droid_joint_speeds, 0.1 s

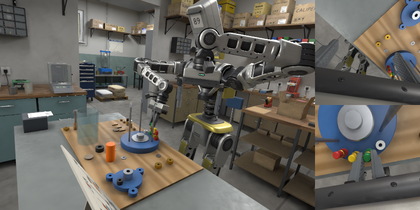R joints 91 18 -109 119 -119 74 -83, 372 -10 947, 33 7 -94, 18 -98 -1, 14. L joints 139 66 -127 103 -70 95 -103, 400 351 1152, 0 0 -100, 71 -71 0, 110. Torso joints 478. Base. Camera 793 789 1301, -47 -84 -26, -88 46 9

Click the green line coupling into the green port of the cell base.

[-0.04, -0.03, -0.05, -0.03, -0.07, 0.01, 0.02, 1.00, 0.00, 0.00, 0.00, 0.00, 0.00, 0.00, 0.00, 0.00, 0.000, 0.000, 0.000, 0.00]
